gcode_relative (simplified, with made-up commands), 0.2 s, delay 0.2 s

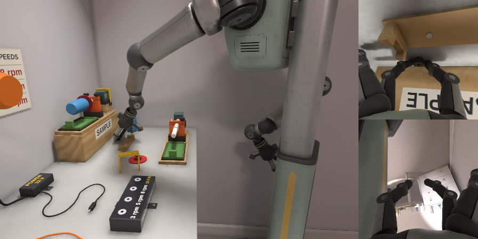R -41 -223 717, -61 -17 -78, 10 -99 14, 25, tips 0 -22 145, 23 102 129, 0 21 146, -23 101 131. L 721 114 839, 52 13 -85, -28 96 -2, 22, tips 0 22 145, 23 -102 129, 0 -18 147, -23 -103 129. Base. Camera -167 845 1241, 54 -80 -27, -83 -56 -1

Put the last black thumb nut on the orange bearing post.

T1 G91 G1 X0.0 Y0.0 Z0.0 A0.0 B0.0 C0.0 S24.9
T2 G91 G1 X0.0 Y-0.3 Z12.6 A0.0 B0.0 C0.0 S5.1
T2 M100 (thumb) 0.0 -5.5 -2.0
T2 M100 (index) 0.0 2.0 1.5
T2 M100 (middle) 0.0 7.5 -3.0
T2 M100 (ring) 0.0 3.5 2.9
